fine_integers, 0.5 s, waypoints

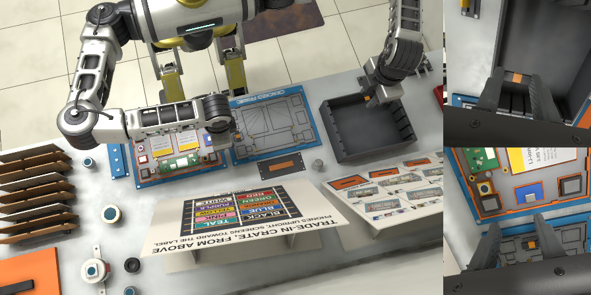R 362 -19 46, 0 -1 -100, -100 1 0, 42. L 362 395 99, 0 0 -100, 100 -1 0, 33. Base. Camera 668 -67 989, -29 5 -96, 25 97 -2
36164,-1919,4635,22125,-22249,82,4217,36179,39473,9940,-22316,-22111,-60,3316,0,0,0

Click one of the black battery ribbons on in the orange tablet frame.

35050,3693,3425,22109,-22308,53,4217,36169,39460,9932,-22320,-22115,-47,2924,-14,-1,1
